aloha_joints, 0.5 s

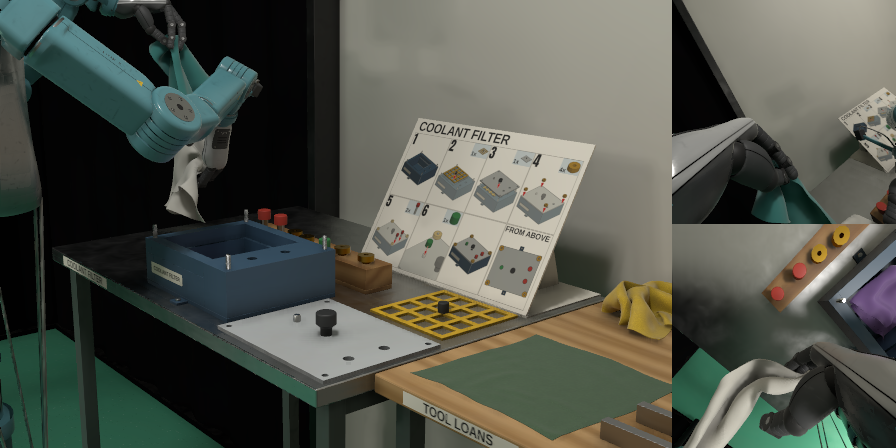R joints 47 21 -44 83 73 -87 130, 477 -27 183, -7 94 -34, -8 -35 -93, 55, tips 15 12 125, 21 82 125, 4 82 125. L joints 48 27 -30 126 33 -81 45, 504 82 401, 33 -41 -85, -89 17 -42, 0, tips 4 -44 122, 20 -38 120, 5 -57 128. Torso joints 417. Base. Camera -447 -1663 511, 60 76 -24, 79 -62 0
[0.840, 0.467, -0.518, 2.194, 0.581, -1.409, 0.791, 0.00, 0.004, -0.044, 0.122, 0.020, -0.038, 0.120, 0.005, -0.057, 0.128, 0.824, 0.364, -0.771, 1.446, 1.269, -1.521, 2.275, 0.57, 0.015, 0.012, 0.125, 0.021, 0.082, 0.125, 0.004, 0.082, 0.125, 0.417, 0.000, 0.000, 0.000]

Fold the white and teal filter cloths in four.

[0.803, 0.471, -0.529, 2.200, 0.554, -1.380, 0.789, 0.00, 0.018, -0.070, 0.110, 0.020, -0.034, 0.116, 0.005, -0.043, 0.120, 0.742, 0.470, -0.762, 1.685, 1.150, -1.364, 2.112, 0.57, 0.015, 0.013, 0.125, 0.021, 0.081, 0.125, 0.004, 0.081, 0.125, 0.417, 0.000, 0.000, 0.000]
